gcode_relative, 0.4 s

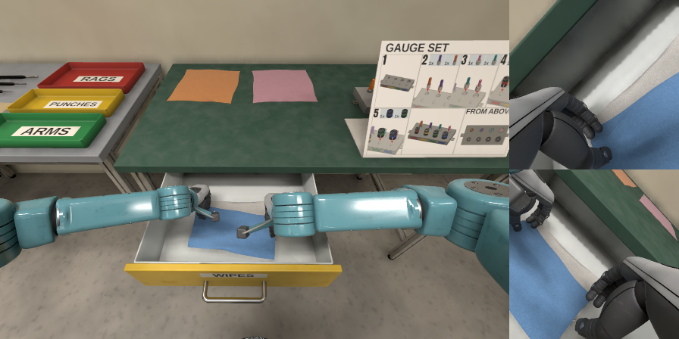R 429 -44 790, -10 0 -99, 99 3 -10, 28, tips 15 25 124, 21 68 125, 4 68 125. L 518 156 712, -3 0 -100, -100 4 3, 23, tips 15 -28 124, 21 -66 125, 4 -66 124. Base. Head 0 49. Camera 165 0 1311, 66 0 -75, 0 -100 0

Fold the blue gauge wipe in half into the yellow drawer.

T2 G91 G1 X5.0 Y-0.6 Z-0.5 A0.0 B-0.6 C0.0 S0.0
T2 M100 (thumb) 1.8 -20.6 -8.8
T2 M100 (index) -1.0 13.9 -4.8
T2 M100 (middle) 0.0 9.2 -3.5
